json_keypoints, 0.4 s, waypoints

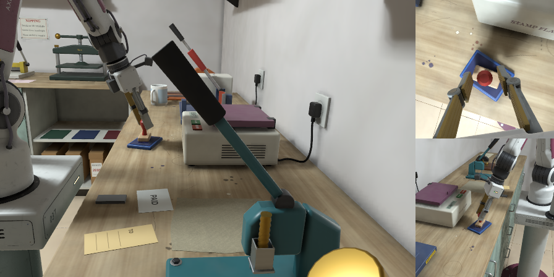R 298 359 79, 35 18 -92, 46 -89 0, 48. Camera 388 -672 345, 11 95 -30, 99 -10 4
{"arm": {"points": [256.2, 337.1, 189.1, 282.8, 389.3, 79.0, 313.9, 329.1, 78.9]}}

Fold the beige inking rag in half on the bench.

{"arm": {"points": [243.0, 320.3, 247.4, 269.0, 369.7, 136.0, 296.0, 307.6, 135.3]}}
